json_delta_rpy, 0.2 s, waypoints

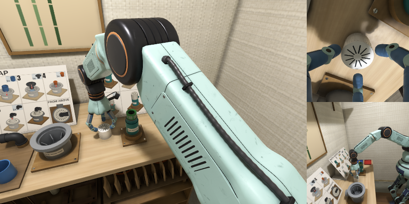R 609 69 68, 0 -1 -100, -96 29 0, 60, tips 0 -38 146, 33 20 146, -33 19 146. Base. Camera 64 162 550, 69 -45 -57, -53 -85 3

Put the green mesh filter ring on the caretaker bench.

{"arm": {"position": {"x": -4.2, "y": -6.3, "z": 42.7}, "rotation": {"roll": 0.0, "pitch": -0.1, "yaw": -0.3}, "grip": 0.38, "thumb": {"thumb_x": 0.0, "thumb_y": 4.1, "thumb_z": -0.5}, "index": {"index_x": -3.7, "index_y": -2.3, "index_z": -0.5}, "middle": {"middle_x": 3.7, "middle_y": -2.3, "middle_z": -0.5}}, "base": {"forward": -0.1, "left": 0.1, "turn_left": 0.0}}
